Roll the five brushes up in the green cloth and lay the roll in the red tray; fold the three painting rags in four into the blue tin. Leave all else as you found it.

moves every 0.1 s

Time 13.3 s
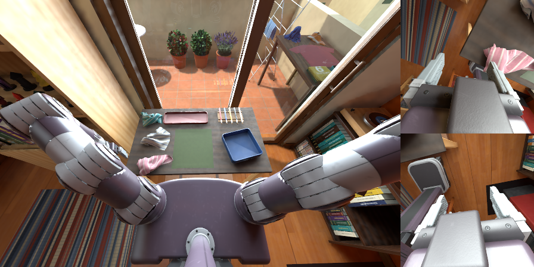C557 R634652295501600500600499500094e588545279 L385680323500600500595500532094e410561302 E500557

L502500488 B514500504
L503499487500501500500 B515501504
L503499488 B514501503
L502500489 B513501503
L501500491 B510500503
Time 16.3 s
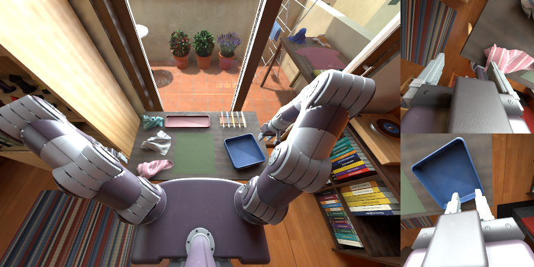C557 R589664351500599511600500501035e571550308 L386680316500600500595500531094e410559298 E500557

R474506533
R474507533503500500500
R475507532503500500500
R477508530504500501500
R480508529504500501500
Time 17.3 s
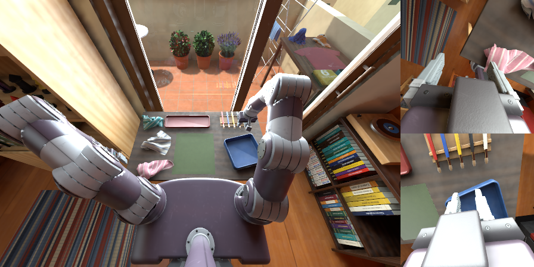C557 R566674382500598521600499501035e560563326 L386680316500600500595500531094e410559298 E500557

R483509526505500501500
R482509527505500501500
R483509527504500500500
R483509526504500500500
R483509526504500500500
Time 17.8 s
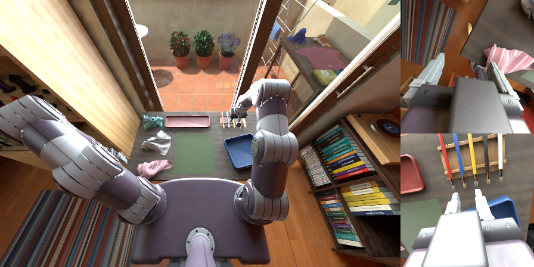C557 R557679396500596527600500501035e555571333 L386680316500600500595500531094e410559298 E500557

R483510526505500500500
R483509526505500500500
R484508524504500501500
R486507521503500501500
R491505515503500500500
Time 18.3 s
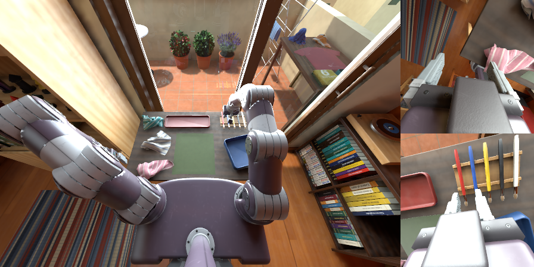C557 R548684408500594533600500501035e550581338 L386680315500600500595500531094e411559298 E500557

R495502508
R498500503
hold
hold
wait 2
R502499498
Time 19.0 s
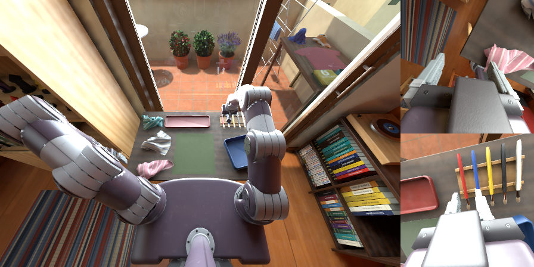C557 R547684410500594534600500501035e548583339 L386680315500600500595500531094e410559298 E500557

R502498498
hold
hold
hold
R499508500
R498517502
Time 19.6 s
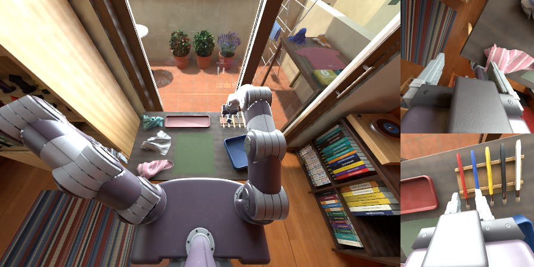C557 R547685410500594534600500501035e549583340 L386680316500600500595500531094e411559298 E500557

R497522503
R496521503
R497519502
R497516502
R498510501
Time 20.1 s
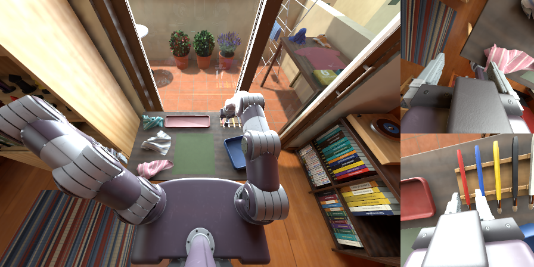C557 R545696412500594534600500501035e547593342 L386680315500600500595500531094e411559298 E500557

R499505501
hold
R501500499
R501499499
hold
R501500499
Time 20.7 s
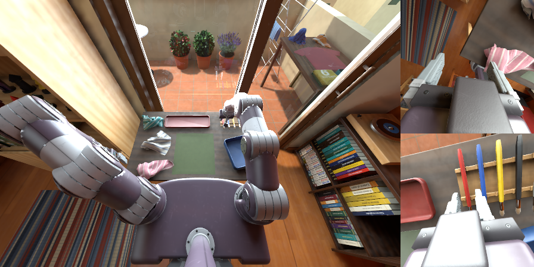C557 R545698412500594534600500501035e547595343 L386680315500600500595500531094e411559298 E500557

R501504500499500500500
R500508500498500500500
R500510501498500500500
R501510501498500500500
R501510501498500500500
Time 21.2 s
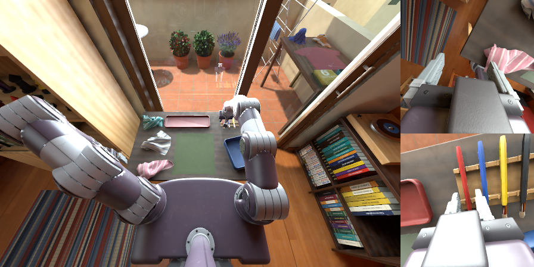C557 R545702413500595531600500501035e547600344 L386680315500600500595500531094e411559298 E500557

R501510500498500501500
R500506500
R501502499
R501502499500500500500
hold
hold
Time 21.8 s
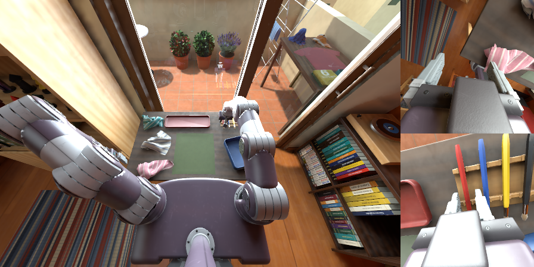C557 R545704413500596529600500501035e547603345 L386680316500600500595500531094e411559298 E500557

R501502499500500500496
hold
R501502499500500500496
hold
R501502499500500500496
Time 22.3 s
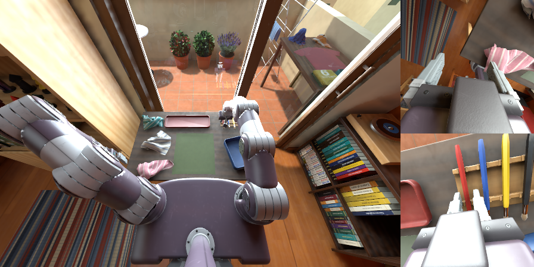C557 R545704414500596529600500501024e547603345 L386680316500600500595500531094e411559298 E500557

hold
R501502499500500500496
hold
R501502499500500500496
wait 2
R501495498
R501488498
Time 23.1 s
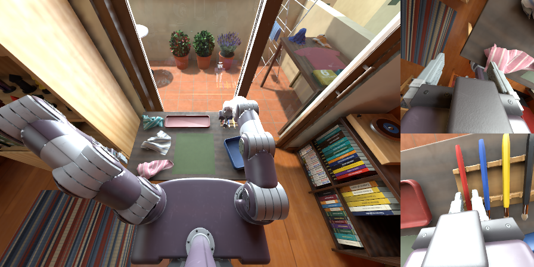C557 R545704413500596529600500501022e547603345 L386680316500600500595500531094e411559298 E500557

R501481499
R500481497
R499481495501498500500
R497483493500496500500
R492486489500492500500
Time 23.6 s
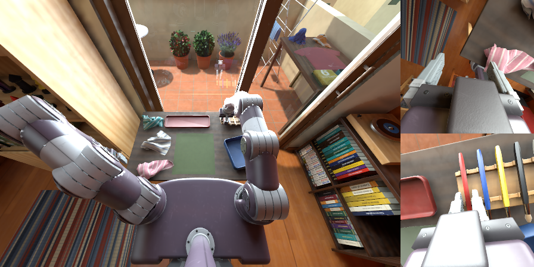C557 R544695411499596529600500504022e547594343 L386680315500600500595500531094e411559298 E500557

R486489484500488500500
R483491480500485500500
R481492478500483500500
R480493478500482500500
R480493478499482500500
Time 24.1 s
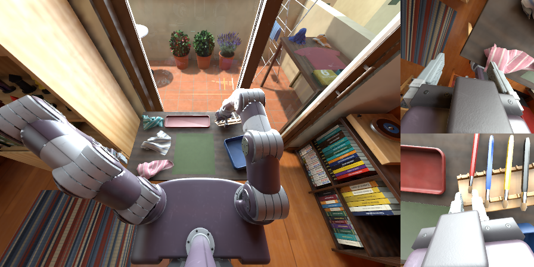C557 R535691402491595529595500530022e544584339 L386680315500600500595500531094e411559298 E500557

R480494477499482500500
R480493477500482500500
R480493477500482500500
R481493477500482501500
R481495477500482501500
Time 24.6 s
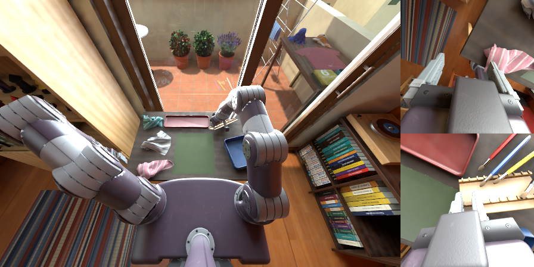C557 R524688390483596524580500559022e540578334 L386680316500600500595500531094e411559298 E500557

R480496477500482500500
R480500476500482500500
R480504475499482500500
R480507474499482500500
R479508473500482500500e489503496
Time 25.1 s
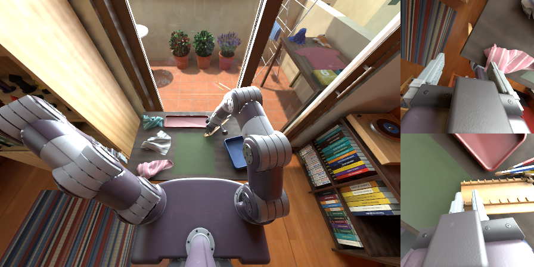C557 R513689378476596517557500582022e536577330 L386680316500600500595500531094e411559298 E500557

R479509473500482501500e489503496
R480509473500482501496
R484508478500486500500
R492503489500493500496
hold
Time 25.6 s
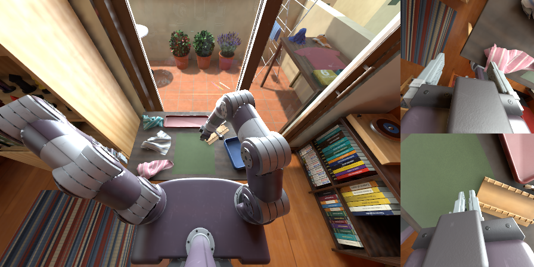C557 R504693367473596510534499594011e531578328 L387680316500600500595500531094e411559298 E500557

R501499499499500501497
hold
R502499499500500500497
hold
hold
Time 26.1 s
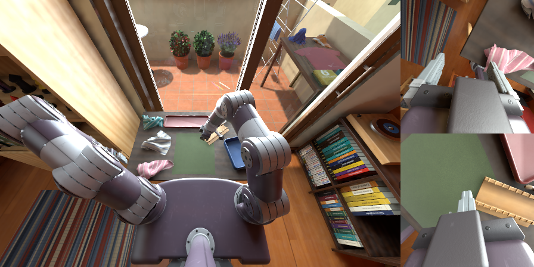C557 R504693367473596510534500594000e531578328 L387680316500600500595500531094e411559298 E500557

R506494504500508499534
R511488509499515499500
R513486512498519499500
R513486512498519498500
R513486512499519498500
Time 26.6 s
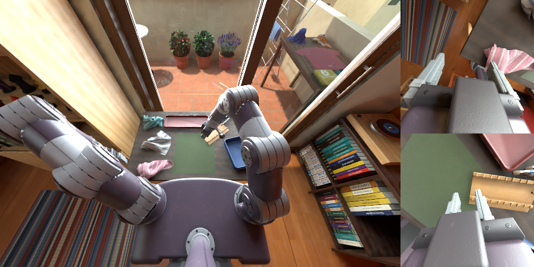C557 R509688372477596514556501583034e532573329 L386680316500600500595500531094e411559298 E500557

R513486511499519498500
R513487511499519498500
R513487511498519498500
R513487511498519498500
R513488511499519498500
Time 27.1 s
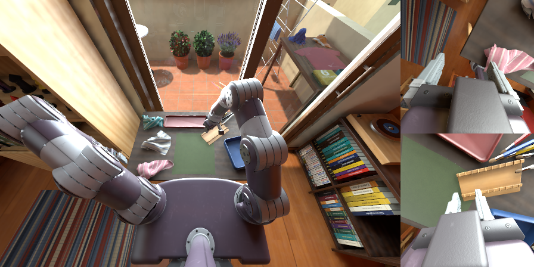C557 R515681378486597517581501559034e533568329 L387680316500600500595500531094e411559298 E500557

R513492511499518500500
R512495511499518501500
R512496511499518502500
R512498511500518502500
R512498511500518502500
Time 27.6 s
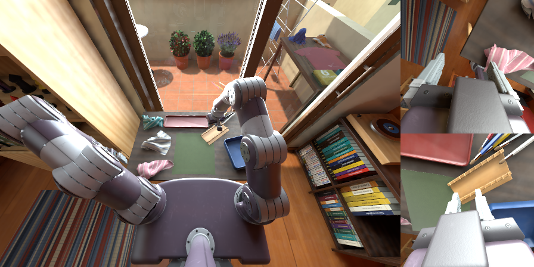C557 R521679384491598519595503530034e536568331 L386680316500600500595500531094e411559298 E500557

R512498511500518502500
R512498511499517502500
R511498511499517502500
R512498512500518502500
R512498512500518502500
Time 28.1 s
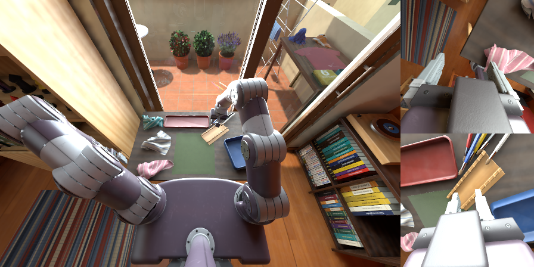C557 R527678391494598521600507498034e539571333 L386680316500600500595500531094e411559298 E500557

R512498511500517502500
R512498510500517502500
R512498511500518502500
R511498511500518502500
R511498511500517503500
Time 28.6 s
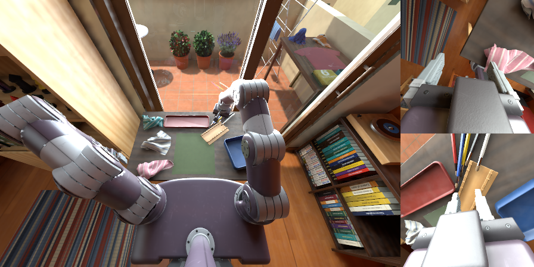C557 R533677397497598522593511466034e541573335 L386680316500600500595500531094e411559298 E500557

R512498511499517503500
R512498511499517502500
R512498511500517502500
R511498510500516502500
R510498508500514502500
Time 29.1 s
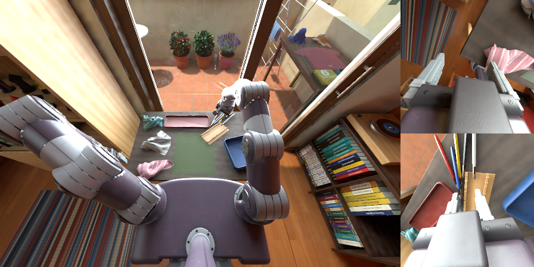C557 R538677403499598521578514439034e544577337 L386680315500600500595500531094e411559298 E500557

R507499505500510501500
R504499503500506500500
hold
hold
hold
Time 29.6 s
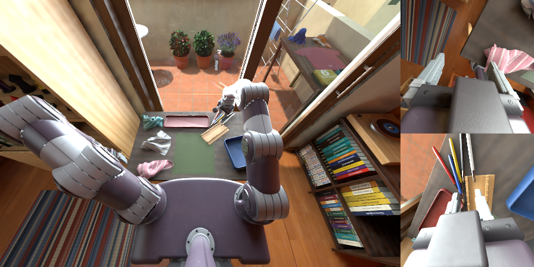C557 R540677405500598521571514431034e544578338 L386680315500600500595500531094e411559298 E500557

R501500499 L501498499
R501503499e500504501 Le502501499
R501507499e500508500 Le505502497
R501512499e500513500 Le507504496
R501515499e500516500 Le508505494
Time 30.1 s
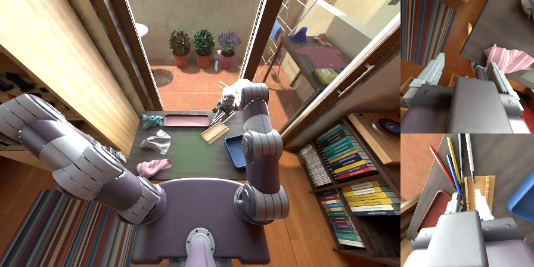C557 R540677405500598521571514431034e544578338 L386676315500600500595500531094e412556297 E500557

R501517499e500518500 Le509505494
R501518499e500519500 Le509506494
R501518499e500519500 Le509507494
R501517499e500518500 Le509507494
R501515499e500517500 Le508507494
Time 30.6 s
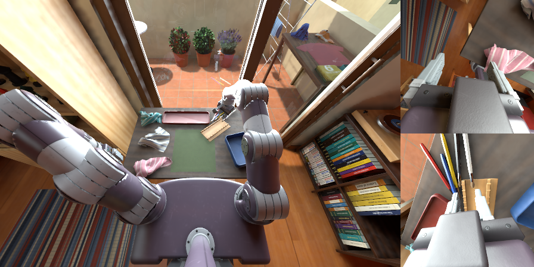C557 R540678405500598521571514431034e544578339 L386667316500600500595500531094e417551293 E500557

R501512499e500515499 Le508508495
R500509499e500511499 L501500499e506507496
R500505499e500507500 Le503504498
hold
hold
hold
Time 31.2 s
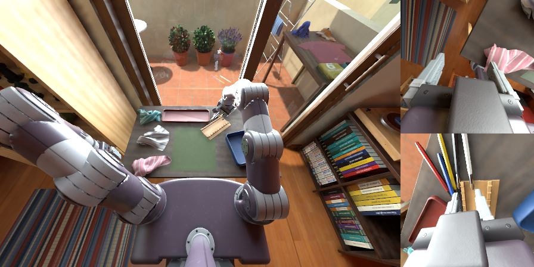C557 R540677405500598521571514431034e544579338 L386663316500600500595500531094e419549292 E500557

R510502506500500497496
R518504513500501495500
R522505517500501493500
R522505516501501493496
R520504515501500493500
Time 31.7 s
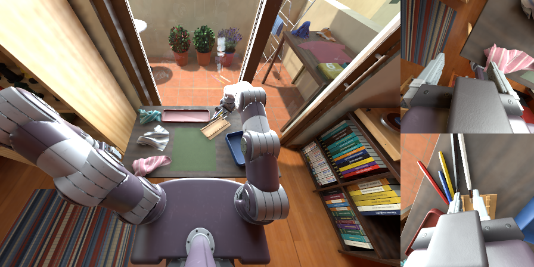C557 R548679412509597520572508431026e546586341 L386663316500600500595500531094e419549291 E500557

R517503513501500494500
R512502509500500496500
R508501505500500497500
hold
R501500500501500500497
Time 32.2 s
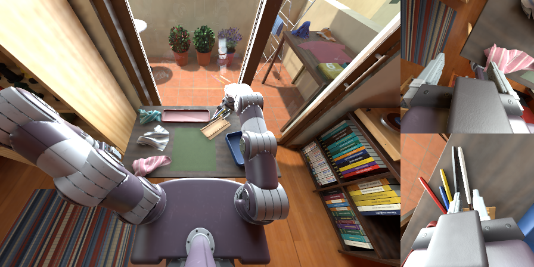C557 R553681416516597520572503431026e547592343 L386663315500600500595500531094e419549291 E500557

R500499499501500500497
hold
hold
R501499499
hold
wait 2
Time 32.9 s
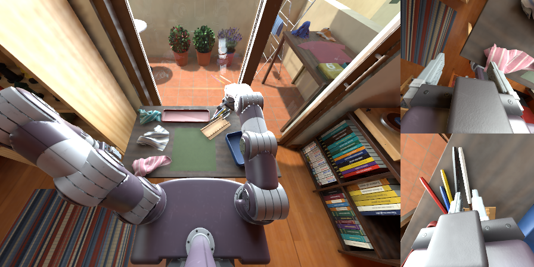C557 R553681416516596521572503431023e547592343 L386663316500600500595500531094e419549292 E500557

R502506499499499500500
R504513499
R505516500499498500500
R505514500499498500500
R503510500
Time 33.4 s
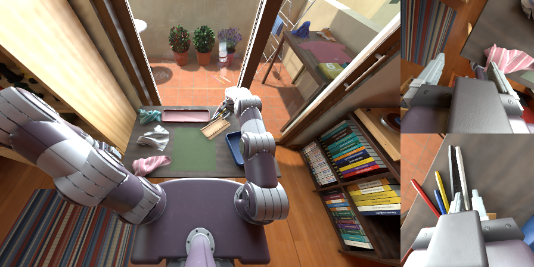C557 R555687416515597519574502432023e547597345 L386663315500600500595500531094e419549291 E500557

R502507499
R501505499
R501504499
R501504499
R501504499
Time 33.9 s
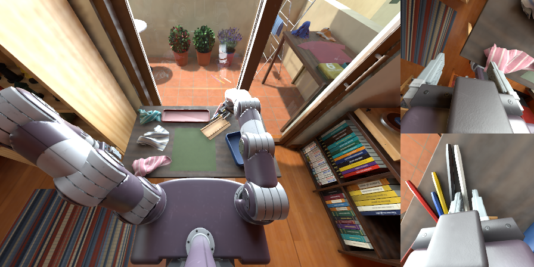C557 R555690417515597519574502432023e548600345 L386663315500600500595500531094e419549292 E500557

hold
hold
R501500499500500501497
hold
R501500499500500500497
